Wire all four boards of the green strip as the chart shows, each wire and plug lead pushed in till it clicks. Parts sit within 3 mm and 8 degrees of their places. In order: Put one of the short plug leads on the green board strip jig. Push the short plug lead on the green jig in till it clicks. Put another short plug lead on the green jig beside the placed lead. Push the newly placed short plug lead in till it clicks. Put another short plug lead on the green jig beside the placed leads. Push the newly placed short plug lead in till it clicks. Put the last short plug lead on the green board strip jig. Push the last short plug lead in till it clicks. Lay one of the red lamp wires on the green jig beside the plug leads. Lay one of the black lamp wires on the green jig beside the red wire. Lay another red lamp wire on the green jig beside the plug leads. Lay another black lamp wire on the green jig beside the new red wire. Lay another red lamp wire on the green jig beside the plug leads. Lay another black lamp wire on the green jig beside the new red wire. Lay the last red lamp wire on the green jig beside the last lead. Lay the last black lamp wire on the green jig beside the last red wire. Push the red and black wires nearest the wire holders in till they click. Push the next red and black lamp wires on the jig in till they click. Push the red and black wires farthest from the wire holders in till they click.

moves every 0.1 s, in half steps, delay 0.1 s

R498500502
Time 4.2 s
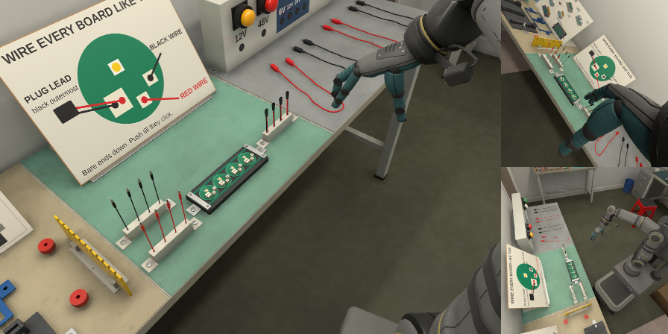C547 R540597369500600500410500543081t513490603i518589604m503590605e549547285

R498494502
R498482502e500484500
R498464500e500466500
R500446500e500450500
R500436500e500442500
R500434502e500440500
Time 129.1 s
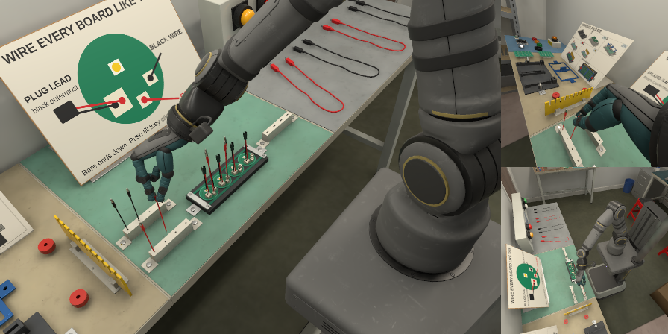C547 R455620350493588453401500515000t512531605i514544606m505537559e540529352

hold
hold
hold
R512498514
R524500528
R545500549
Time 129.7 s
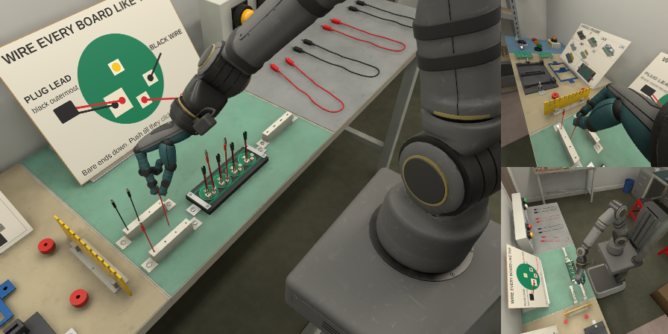C547 R456619351493588453401500515000t512531605i514544606m505537559e541528351

R563500568
R577500582
R586500591500500500500
R587500598
R586502602
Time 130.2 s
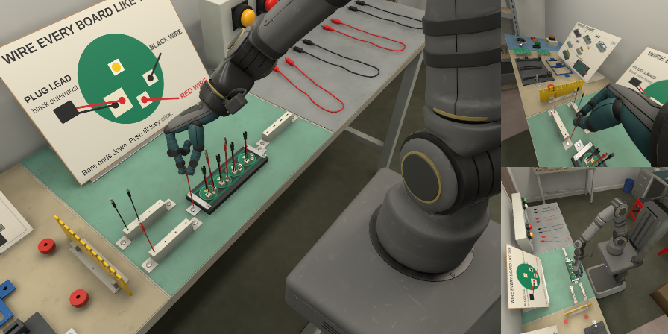C547 R468619363493588453401500515000t512531605i514544606m505537559e545527351

R586502602t502506498i500500499m500500499
R582504601
R567508595
R548514586
R526518571
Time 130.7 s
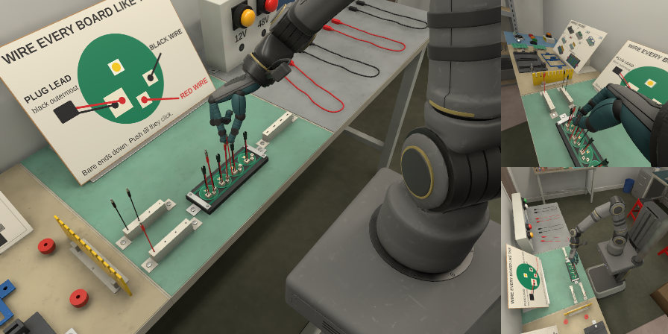C547 R484619382492588453401499515000t513531605i514544606m505537558e549528356

R510520554
R501514536
hold
R499504508
R500500502502502500500
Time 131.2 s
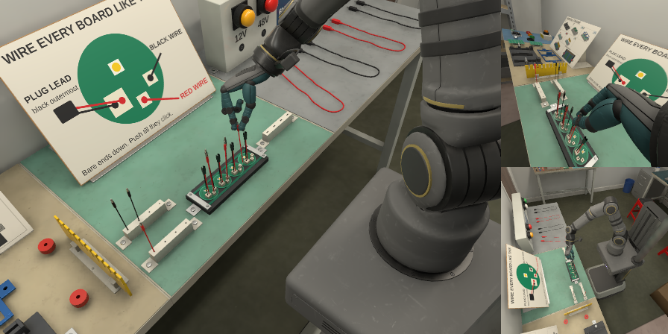C547 R487623392493588453401500515000t513531605i514544606m505537558e548532363

hold
hold
R500500502
hold
hold
hold
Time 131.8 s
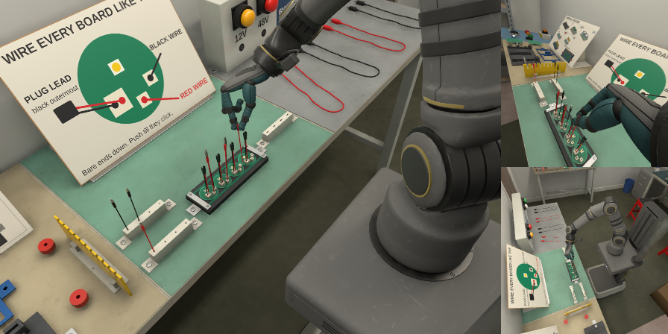C547 R487623392492588453401500515000t513531605i514544606m505537558e548532363

hold
R500500500503500508500
R502500500504500517500
R502500500504500517500
hold
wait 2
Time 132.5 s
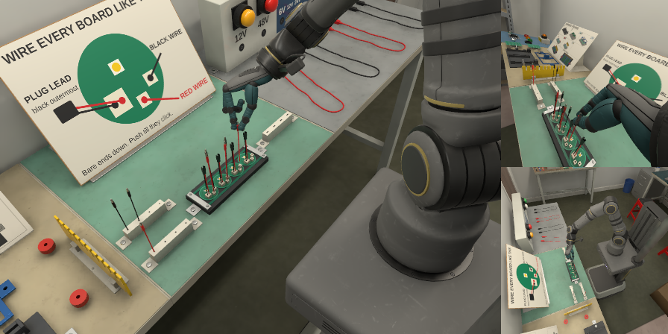C547 R487623392486588455401492515000t513531605i514544606m505537558e549532363

hold
hold
hold
hold
R500500498
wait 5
Rt500506498i500500499
hold
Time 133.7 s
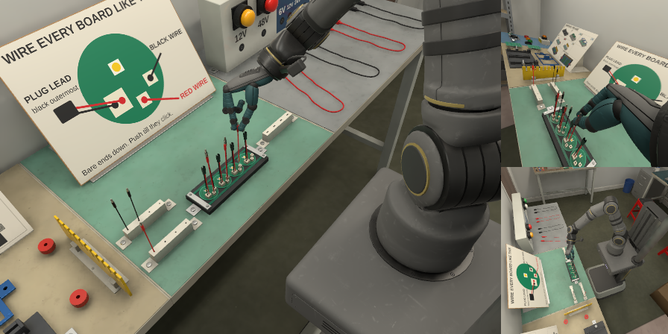C547 R487623392485588455402492515000t513531605i514544606m505537558e550532363

hold
R500506498
R501514496
R503520496
R502520498
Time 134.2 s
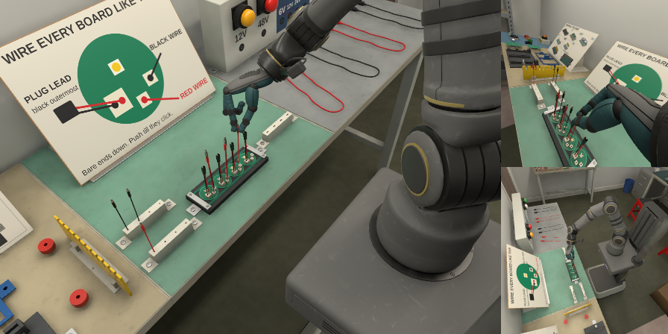C547 R487624392485588455402492515000t513531605i514544606m505537558e550532364

R502518500
R500514502
hold
hold
hold
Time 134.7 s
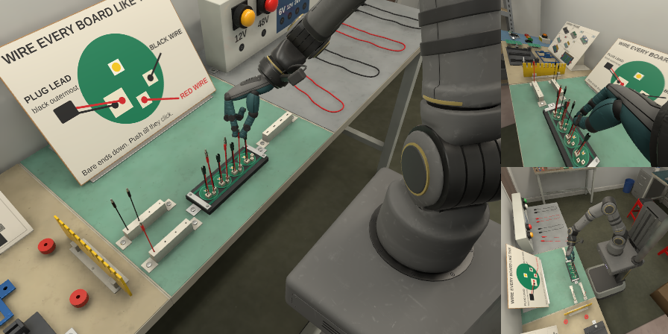C547 R487627392485588455402492515000t513531605i514544606m505537558e549533366

R500500500
hold
R500500500
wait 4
R500502500
R500504500
hold
hold
hold
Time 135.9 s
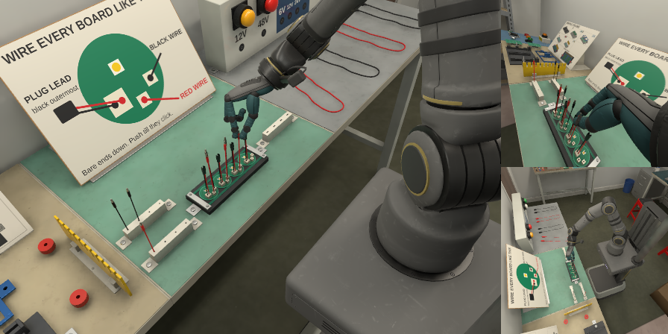C547 R487628391485588455402492515000t513531605i514544606m505537558e549533366

hold
R500500502t500503499
Rt501500500
Rt500499500i500501500
Rt500499500i500502501
Rt500499500i499504501
Rt500498500i499505501
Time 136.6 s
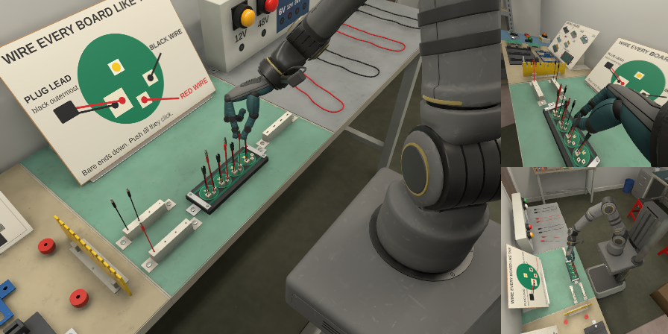C547 R487628392485588455402492515000t513528605i514544606m505537558e549533366

Rt500492500i499511500m500500502
R500500500t500491499i499512499m500500503
Rt500494499i500509499m500500503
Ri500505499
Rm500500501
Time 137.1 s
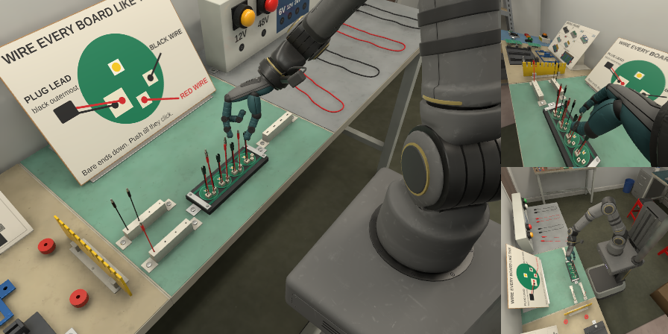C547 R487628392485588455402492515013t513521604i513556606m505537561e549533366

Rt500501500m500500501
R500490502
R499474504
R492460503
R479456493
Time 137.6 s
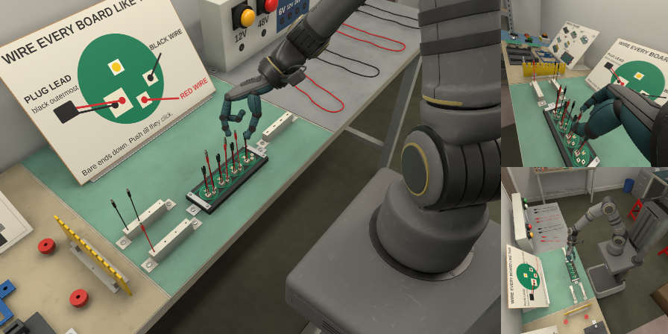C547 R487627392485588455402492515013t513521604i513558605m506537562e549533366

R455464477498500498500
R427478459497500495500
R404488441497500495500
R389496431497500495500
R382498426495500495500
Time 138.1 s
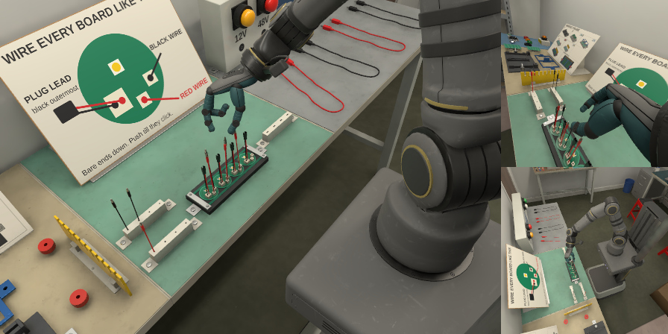C547 R478621387487588454401494515013t513521604i513558605m506537562e547531361

R376498423495500493500
R376500421
R376502421497500493500
R387514427497500495500
R402532439
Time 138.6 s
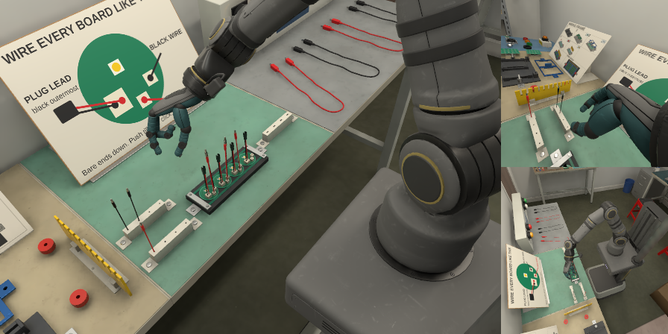C547 R455621373491587452401498515013t513521604i513558605m506537562e538534362

R426548455
R450554470
R470546481
hold
hold
